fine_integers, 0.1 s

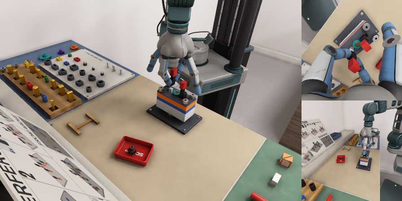R 375 300 146, 1 0 -100, 93 36 1, 12, tips 0 -15 156, 98 0 156, 0 16 157, -97 0 156. Base. Camera 740 841 537, -38 -71 -60, -89 45 3
37467,29995,14569,17761,25866,60,1175,0,-1469,15631,9773,0,15583,0,1606,15662,-9729,0,15585,0,0,0

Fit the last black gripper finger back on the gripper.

37325,29972,13857,17772,25901,-28,0,0,-290,14944,9747,0,15602,0,-369,14575,-9718,0,15593,19,7,-1
